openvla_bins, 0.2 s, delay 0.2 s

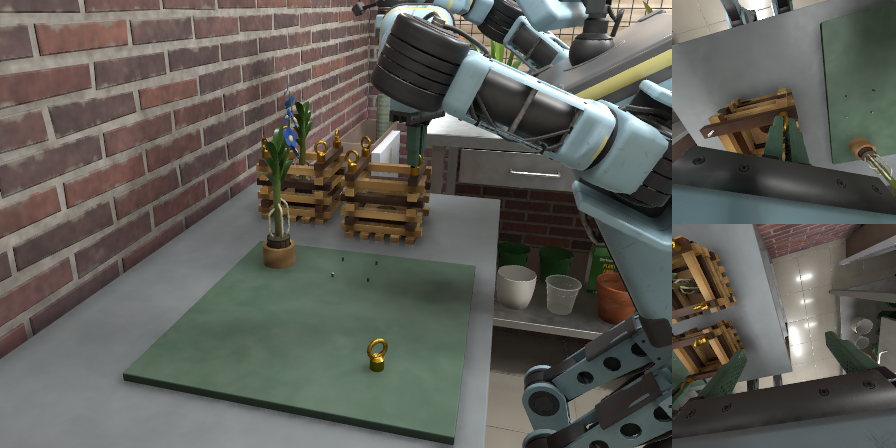R 126 -365 1332, 0 93 36, 29 -35 89, 110. L 147 -121 1044, -1 93 37, -67 27 -69, 6. Base. Camera 433, 0 -93 -36

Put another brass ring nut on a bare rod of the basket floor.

128 128 128 128 128 128 255 128 128 128 127 213 161 0 128 128 128
